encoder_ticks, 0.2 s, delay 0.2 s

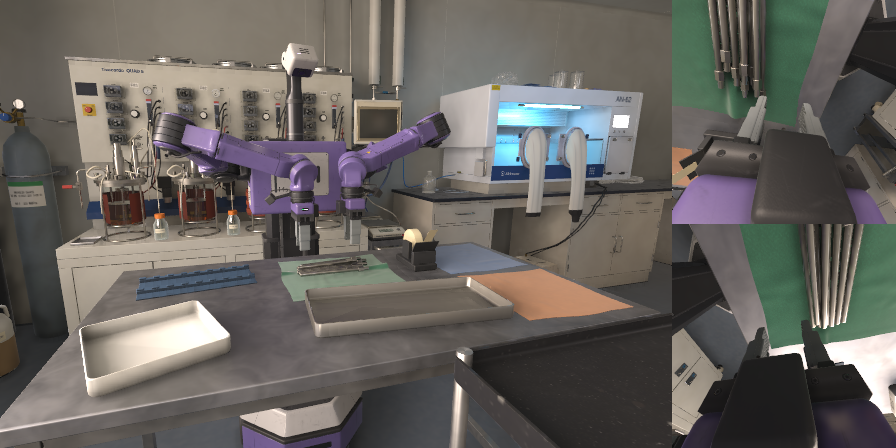R joints 112 29 69 124 -54 -85 25, 354 -42 63, 0 0 -100, 100 -1 0, 48. L joints 123 40 59 131 -53 -81 14, 355 109 70, 0 0 -100, -100 1 0, 48. Torso joints 715. Base. Camera 1364 -243 330, -94 28 -20, 29 96 0
3321,2376,2839,3454,1431,1079,2327,48,3442,2505,2722,3536,1446,1125,2207,48,715,0,0,2048

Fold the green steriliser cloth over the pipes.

3319,2376,2836,3455,1427,1082,2327,48,3431,2498,2715,3536,1425,1139,2212,48,715,0,0,2048
